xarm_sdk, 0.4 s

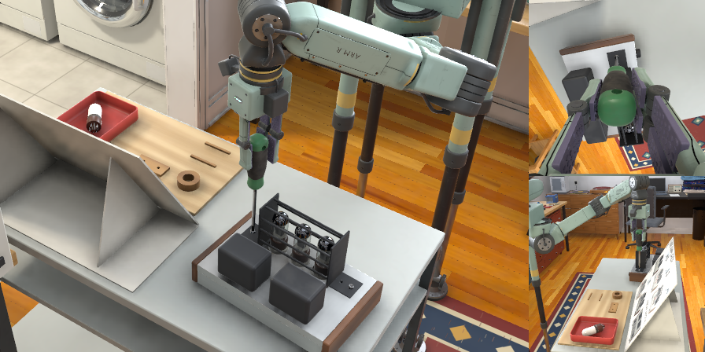R 725 -75 225, 1 0 -100, -93 37 -1, 31. Base. Camera 1632 356 1037, -69 -32 -65, -45 89 4
arm.set_servo_cartesian([724.7, -74.8, 225.0, -179.6, 0.2, -111.6])
arm.set_gripper_position(221)
base.move(0.0, 0.0, 0.0)

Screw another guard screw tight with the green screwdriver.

arm.set_servo_cartesian([723.4, -73.1, 223.0, -180.1, 0.1, -157.7])
arm.set_gripper_position(137)
base.move(0.0, 0.2, 0.0)
